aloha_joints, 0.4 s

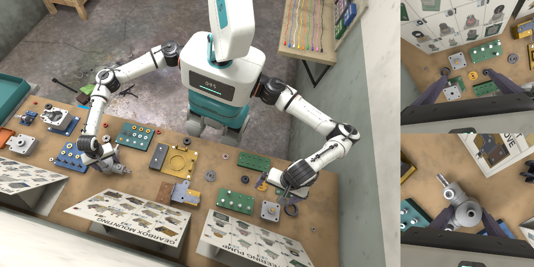R joints 78 43 -82 67 81 -87 -31, 569 -341 34, -1 -1 -100, 81 -58 0, 79. L joints 92 75 -72 106 96 -109 32, 402 399 212, 0 0 -100, -1 -100 0, 128. Torso joints 390. Base. Camera 722 212 1090, -43 -19 -88, -44 90 2
[1.601, 1.306, -1.259, 1.849, 1.679, -1.894, 0.558, 1.00, 1.361, 0.747, -1.434, 1.162, 1.420, -1.514, -0.538, 0.62, 0.390, 0.000, 0.000, 0.000]

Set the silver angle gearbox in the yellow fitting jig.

[1.599, 1.313, -1.259, 1.856, 1.679, -1.890, 0.556, 1.00, 1.519, 0.757, -1.369, 1.190, 1.470, -1.710, -0.525, 0.54, 0.391, 0.000, 0.000, 0.000]
